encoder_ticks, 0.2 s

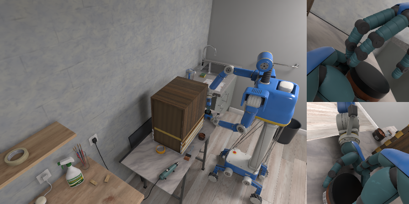R joints 93 24 -144 73 -154 -38 -132, 520 -63 829, 0 0 -100, -31 95 0, 92, tips 15 -7 124, 21 100 125, 4 101 125. L joints -2 -3 -21 70 -53 14 127, 518 -58 778, 33 -91 -25, -94 -34 0, 64, tips 16 -8 124, 22 -87 125, 5 -87 125. Torso joints 697. Base. Camera -18 1737 2174, 49 -66 -56, -82 -58 -3
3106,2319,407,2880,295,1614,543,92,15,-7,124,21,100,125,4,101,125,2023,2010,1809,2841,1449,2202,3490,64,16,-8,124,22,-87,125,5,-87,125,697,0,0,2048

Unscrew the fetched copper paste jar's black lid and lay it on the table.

3099,2393,461,2989,389,1788,569,92,15,-7,124,21,100,125,4,100,125,2023,2009,1810,2840,1449,2202,3489,49,17,-50,114,20,-58,121,5,-71,122,697,0,0,2048
